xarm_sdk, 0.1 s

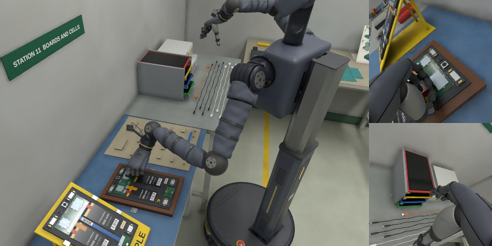R 504 -38 428, 0 0 -100, 100 0 0, 96, tips 15 -12 123, 21 106 124, 4 106 125, -13 107 122, -28 104 102. L 310 595 27, 12 7 -99, 39 -92 -1, 4, tips 18 -33 107, 18 -59 108, 7 -44 66, -10 -41 60, -21 -41 54. Base. Camera -428 1020 957, 57 -55 -61, -67 -74 5
right.set_servo_cartesian([504.3, -37.8, 428.3, -180.0, 0.0, 90.0])
right.set_gripper_position(850)
right.move_thumb(14.9, -12.0, 123.1)
right.move_index(21.1, 105.6, 124.2)
right.move_middle(3.9, 106.3, 125.3)
right.move_ring(-12.6, 106.7, 121.6)
right.move_little(-28.2, 104.4, 102.2)
left.set_servo_cartesian([310.2, 594.9, 26.5, -179.2, -7.9, 23.1])
left.set_gripper_position(32)
left.move_thumb(17.9, -32.6, 106.8)
left.move_index(18.5, -58.6, 108.5)
left.move_middle(6.8, -43.9, 66.1)
left.move_ring(-9.8, -41.0, 59.5)
left.move_little(-21.3, -40.6, 53.7)
base.move(0.0, 0.0, 0.0)

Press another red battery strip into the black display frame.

right.set_servo_cartesian([504.3, -37.7, 428.3, -180.0, 0.0, 90.0])
left.set_servo_cartesian([309.8, 595.0, 26.0, -179.2, -7.8, 23.2])
left.set_gripper_position(2)
left.move_thumb(17.6, -34.7, 105.3)
left.move_index(19.2, -54.0, 106.3)
left.move_middle(6.8, -43.9, 66.0)
left.move_ring(-9.9, -41.2, 59.3)
left.move_little(-20.8, -40.6, 53.5)
